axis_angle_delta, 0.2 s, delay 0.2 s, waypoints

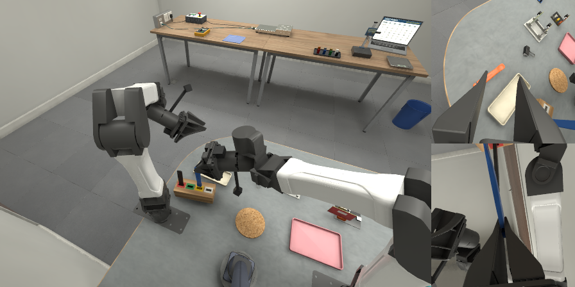R 183 207 158, -17 94 -30, -98 -17 0, 5. L 356 271 179, 26 -77 -58, -82 -49 28, 40. Camera -88 31 643, 61 26 -75, 39 -92 0

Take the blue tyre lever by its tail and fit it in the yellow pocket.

right position: -0.1 -0.1 -0.2; rotation: 0.90 -0.28 -0.34 0.3; gripper: 0.0
left position: 0.0 0.0 0.0; rotation: 0.82 -0.57 -0.08 0.5
